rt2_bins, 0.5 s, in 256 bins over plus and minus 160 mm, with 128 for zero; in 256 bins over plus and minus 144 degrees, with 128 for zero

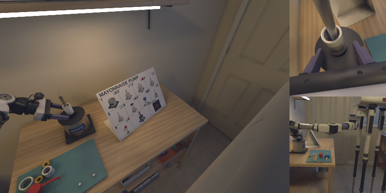R 831 52 161, -8 -74 -67, -100 10 0, 69. Base. Camera 239 -49 637, 62 -44 -65, -58 -82 0

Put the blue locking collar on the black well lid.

0 74 180 141 137 128 150 96 128 128 128
